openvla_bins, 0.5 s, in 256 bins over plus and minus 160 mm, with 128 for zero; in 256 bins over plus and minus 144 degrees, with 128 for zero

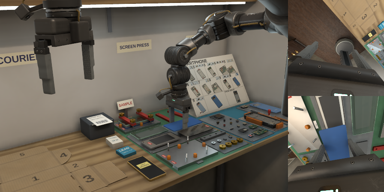R 145 115 1220, 3 96 29, -56 -23 80, 74. L -146 -32 576, 3 96 29, 44 -27 85, 110. Base. Camera 1391, -3 -96 -29

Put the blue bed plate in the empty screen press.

125 157 41 128 128 128 159 128 128 128 128 128 128 255 128 128 128
